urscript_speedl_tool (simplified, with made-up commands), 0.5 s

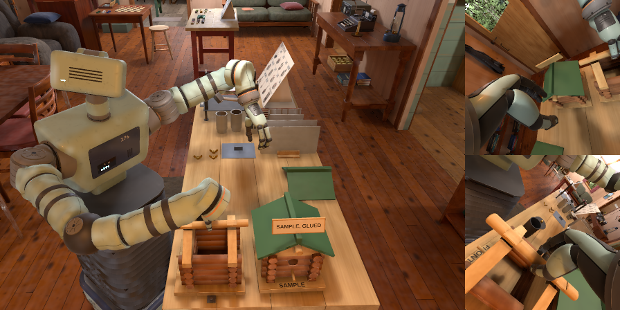R -63 644 591, 1 100 -2, -2 2 100, 15, tips 13 25 104, 18 52 105, 4 53 105. L 68 506 782, 0 100 -1, -60 1 80, 38, tips 12 -14 104, 18 -64 105, 3 -64 105. Base. Camera 836, 0 58 82, 100 0 0

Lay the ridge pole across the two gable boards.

right: speedl(in_tool([0.000, 0.001, 0.019, 0.00, 0.04, 0.01]), a=5)
right: rq_move(254)
right: set_thumb([0.000, 0.000, 0.000])
right: set_index([0.000, 0.000, 0.000])
right: set_middle([0.000, 0.000, 0.000])
left: speedl(in_tool([0.001, 0.001, 0.000, 0.00, 0.00, 0.00]), a=5)
left: rq_move(135)
left: set_thumb([0.000, 0.000, 0.000])
left: set_index([0.000, 0.000, 0.000])
left: set_middle([0.000, 0.000, 0.000])
set_base([0.000, 0.000, 0.000])
